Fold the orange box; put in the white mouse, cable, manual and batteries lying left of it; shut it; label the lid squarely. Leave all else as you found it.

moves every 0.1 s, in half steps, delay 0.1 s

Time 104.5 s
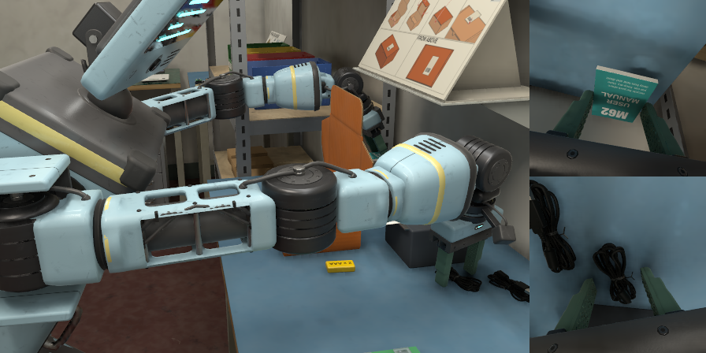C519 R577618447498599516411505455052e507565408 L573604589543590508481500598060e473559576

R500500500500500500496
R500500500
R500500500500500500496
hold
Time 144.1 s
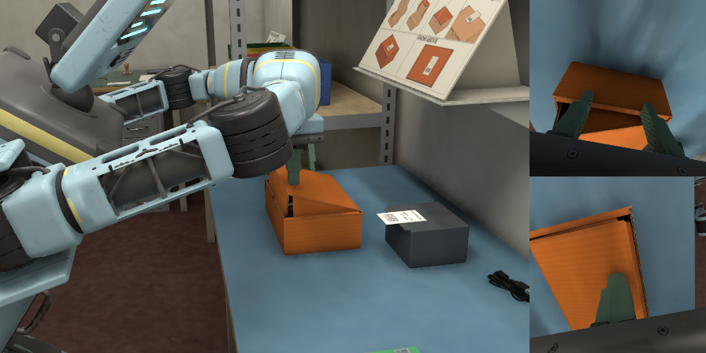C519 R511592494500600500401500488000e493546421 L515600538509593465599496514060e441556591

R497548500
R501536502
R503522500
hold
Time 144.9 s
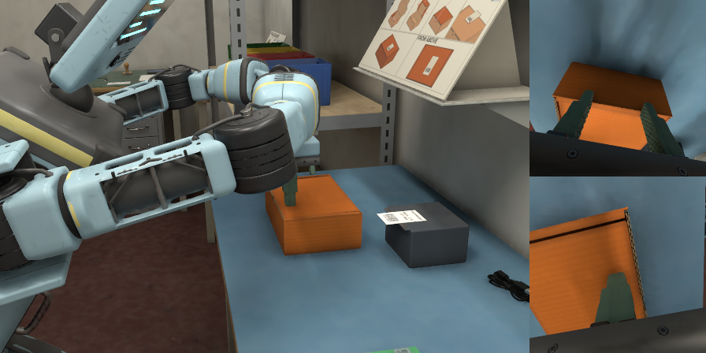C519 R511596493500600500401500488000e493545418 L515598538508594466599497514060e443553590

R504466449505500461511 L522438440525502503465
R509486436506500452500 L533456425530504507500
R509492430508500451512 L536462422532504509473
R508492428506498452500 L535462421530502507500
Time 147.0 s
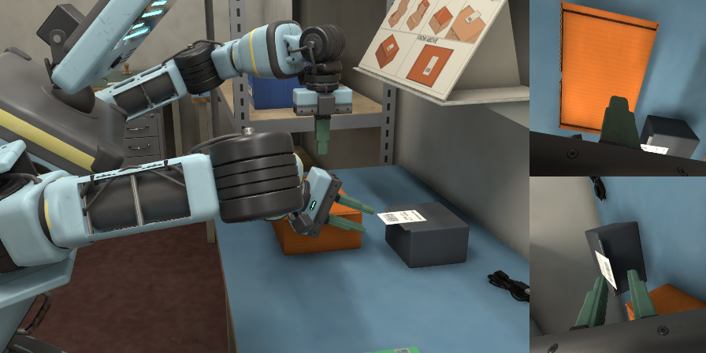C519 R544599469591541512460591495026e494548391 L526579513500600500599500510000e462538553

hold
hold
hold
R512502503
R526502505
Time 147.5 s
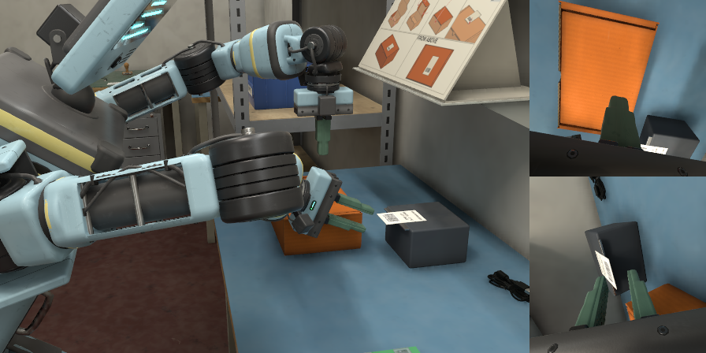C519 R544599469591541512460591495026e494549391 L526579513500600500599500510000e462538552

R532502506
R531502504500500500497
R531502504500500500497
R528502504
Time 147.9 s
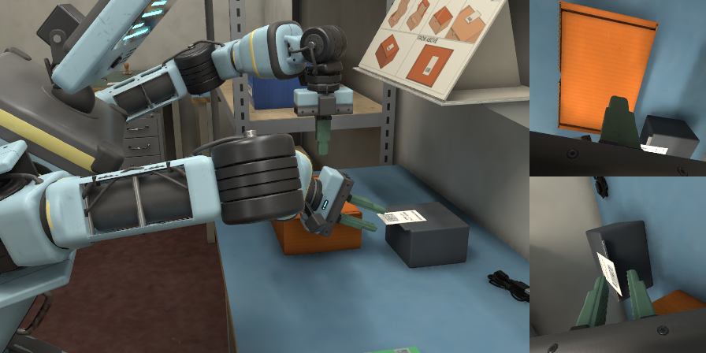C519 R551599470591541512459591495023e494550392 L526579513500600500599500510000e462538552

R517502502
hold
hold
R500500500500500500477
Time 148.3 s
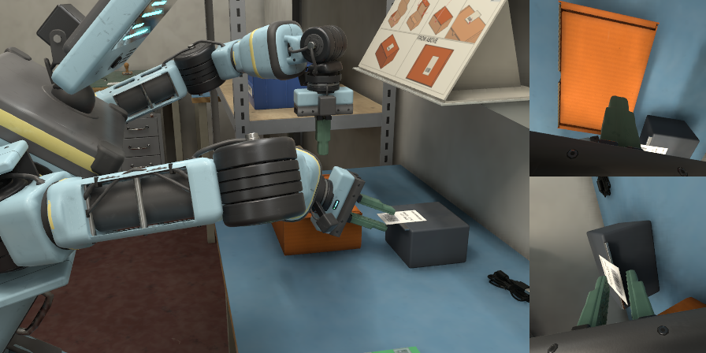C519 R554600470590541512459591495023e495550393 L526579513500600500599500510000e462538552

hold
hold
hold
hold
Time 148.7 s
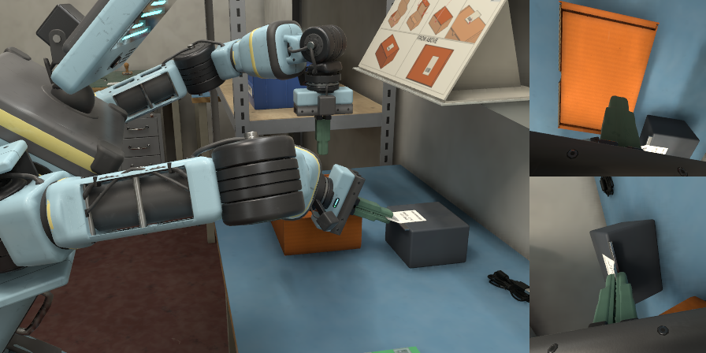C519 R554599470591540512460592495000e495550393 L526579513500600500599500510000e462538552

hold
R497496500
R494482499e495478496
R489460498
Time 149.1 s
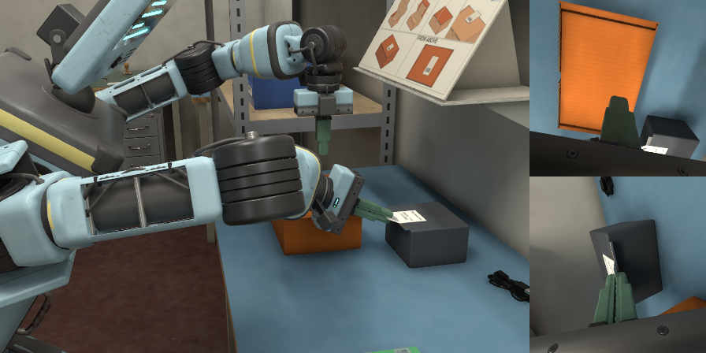C519 R554597470591541512460591495000e494548393 L527579513500600500599500510000e462538552

R476450498
R454460505
R432474517
R429490539
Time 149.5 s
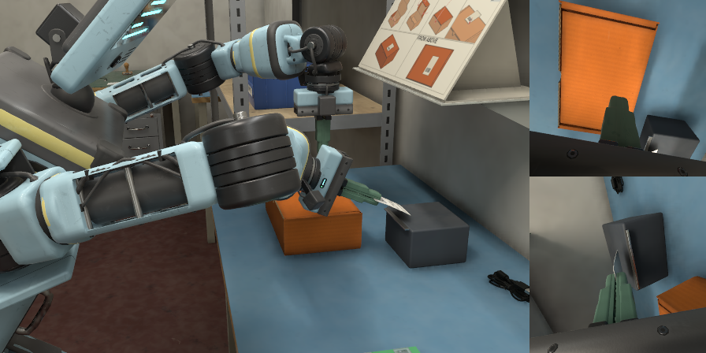C519 R544589472590541512459591495000e493543392 L526579513500600500599500510000e462538552

R435498557e504490565
R438504567e503494580
R439502569e500496583
R439502569500502500500e497500585
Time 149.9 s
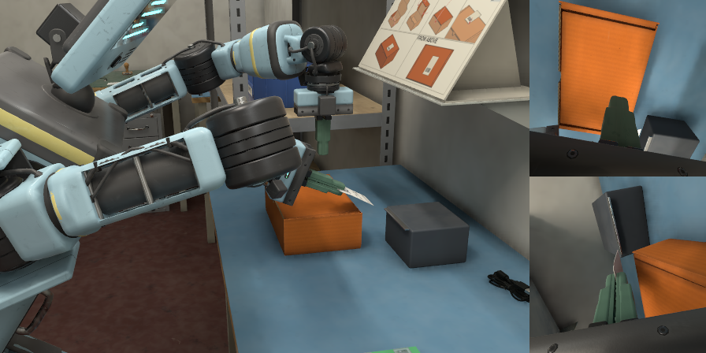C519 R531588486591541512459591495000e493541408 L526579513500600500599500510000e462538552

R439502569e493502586
R439504569e489506584
R443504564e485504577
R463502538
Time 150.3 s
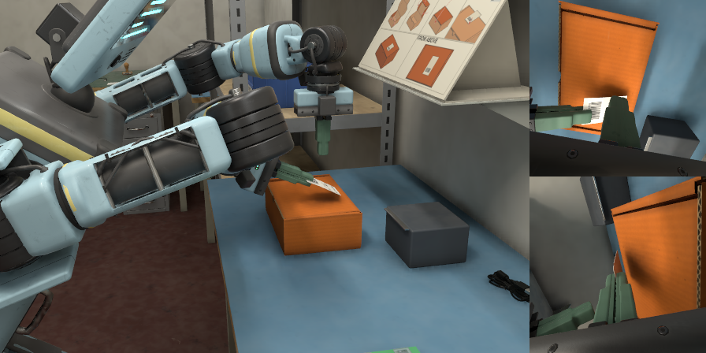C519 R518589500591541511459591495000e491542426 L526579513500600500599500510000e462538552

R488498511
R500500500
hold
R500502500
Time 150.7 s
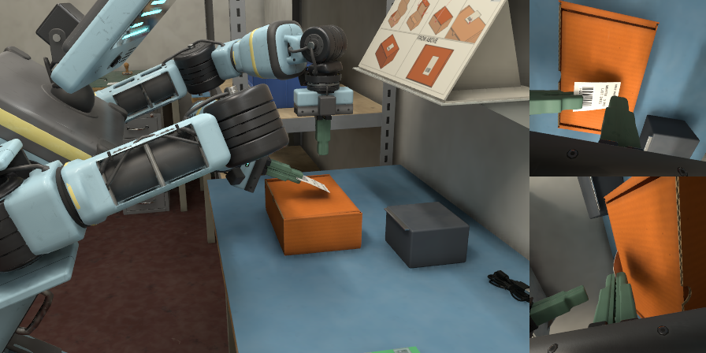C519 R516589502591541511459591495000e490542428 L526579513500600500599500510000e462538552

R502514499
R502528496 L500506497
R498534497 L499534483
R494532499e497506515 L500564470
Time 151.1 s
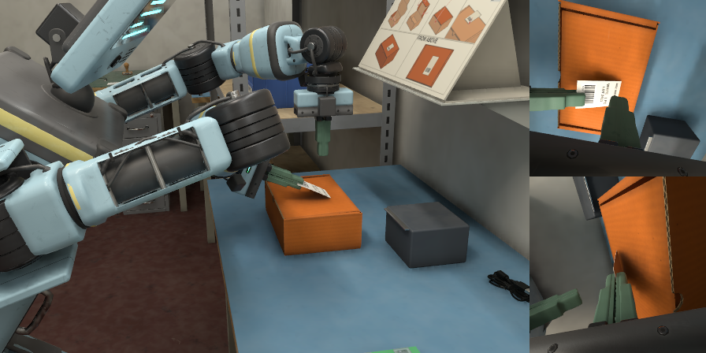C519 R516593502591541511460591495000e491545428 L526582512500600500599500510000e462539552

R497520500500502500500e497500510 L499580473
R500506500e498496504 L499582483
L500564493
L500544497
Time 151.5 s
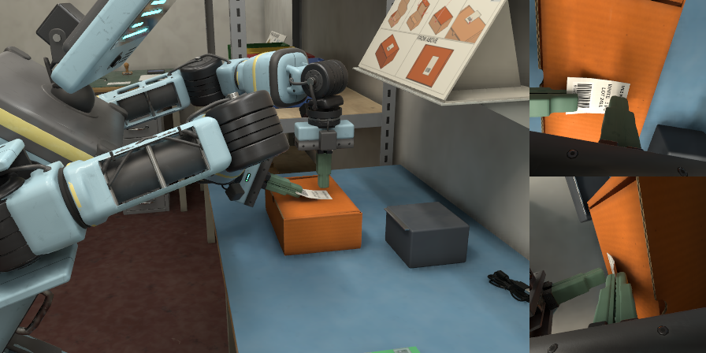C519 R516596502591541510460591496000e490544430 L526598507500600500600500510000e465547553

L500522500
hold
hold
R499500498500500500512
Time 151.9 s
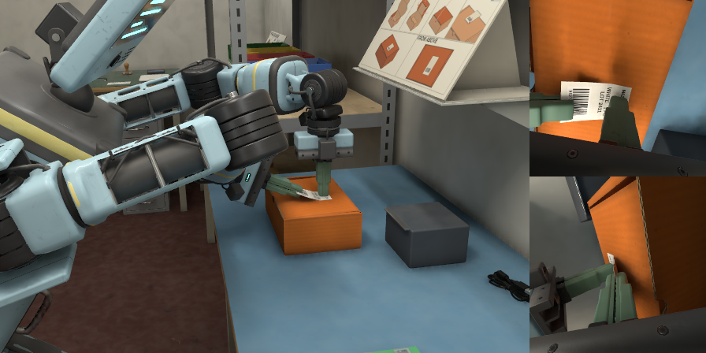C519 R516596502591541510460591496000e491544430 L526599507501600500600499510000e465547553

hold
hold
hold
R493498500
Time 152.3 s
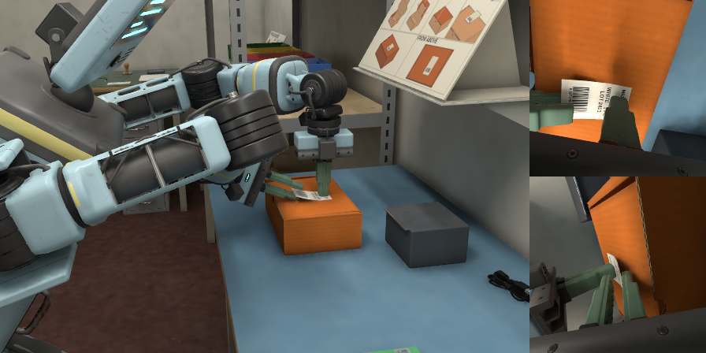C519 R515596501591541510460591496012e491544430 L526599507501600500599499510000e465547553

R483496498
R475492497e493486508
R472492496e487472512
R472486483499500506500e488462497
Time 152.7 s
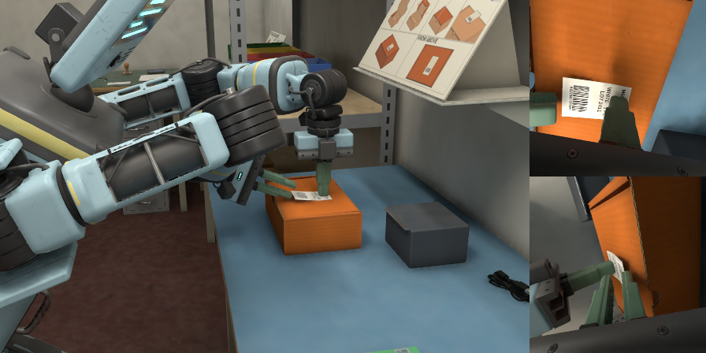C519 R510594501591540511460591496012e489541431 L526599507501600500599499510000e465547553

R476472458498500517500
R490468434496500521500 L500504500
R509474423497500520500 L500490500
R521482419498500517500 L480480497501500502516
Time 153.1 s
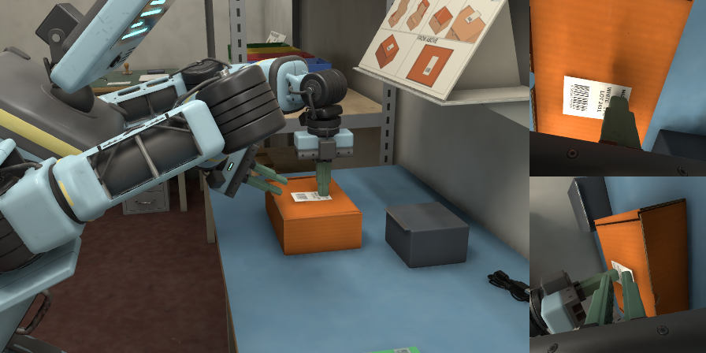C519 R508589489585552510448585494012e490535417 L526599507500600500600500510000e465547553

R523484417498500517500 L444478492
R520484417498500517500e494490394 L437492493e479480539
R520484417498500517500e487494394 L466510498500500500487
R517488437497500512500e487496420 L494522499
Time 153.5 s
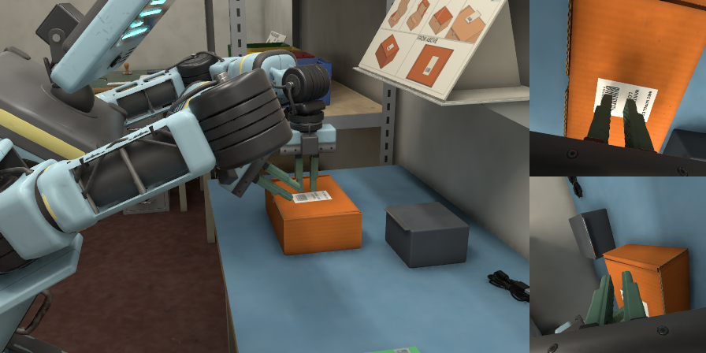C519 R512585471578562510438578493012e489533393 L516597506501600501600499510012e461544559

R510496470 L502528499
L500520500
hold
L498514501
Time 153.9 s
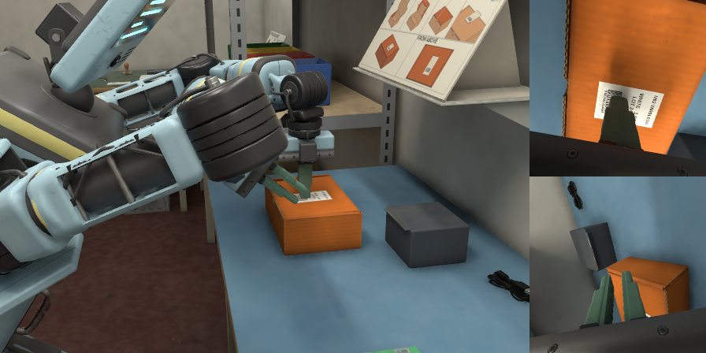C519 R513585467576564509436577492012e488533389 L517600506501600501600499510000e462545560

hold
hold
R500500500500500500524 L500474503
R500500500500500500540 L500436503500500503519
R500498500500500500540 L499416506
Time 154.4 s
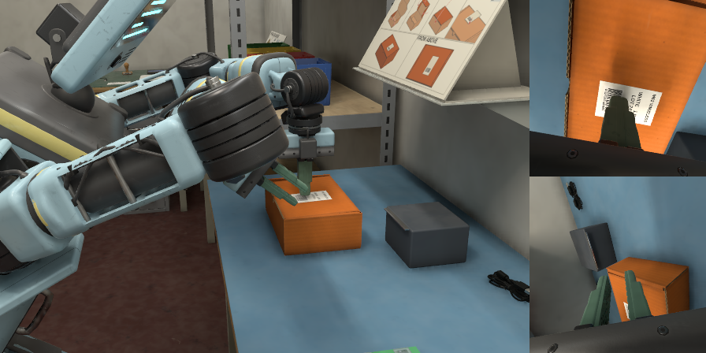C519 R513585467576564509436577492033e488533389 L517593506500600500600500510006e461542559

R500500500500500500526 L498422507500502500533
L500426510
L501426512500500500527
L498428511
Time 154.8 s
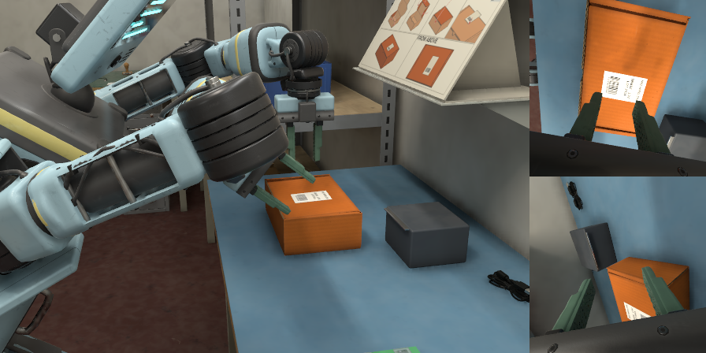C519 R513585467576564509436577492059e488533389 L517577508500600500600500509053e459536557

L498430511
L500456507
L501486502
hold
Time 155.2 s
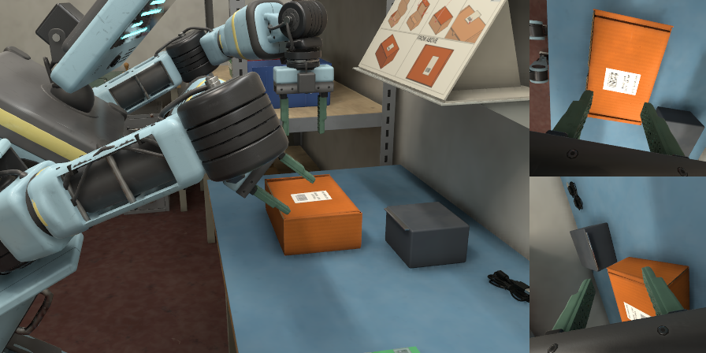C519 R513585467576564509436577492059e488533389 L517567510500600500600500510060e458532555

hold
hold
hold
R499500498
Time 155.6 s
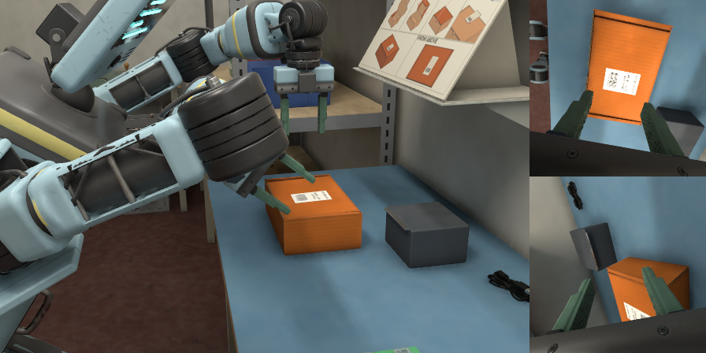C519 R513585467576564509436577492059e488533389 L517567510500600500600500510060e458532555

hold
hold
hold
hold
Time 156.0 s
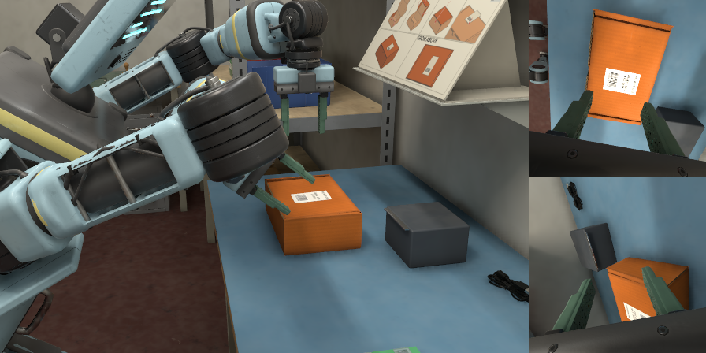C519 R513585466576564509436577492059e488533389 L517567510500600500600500510060e458532555

done
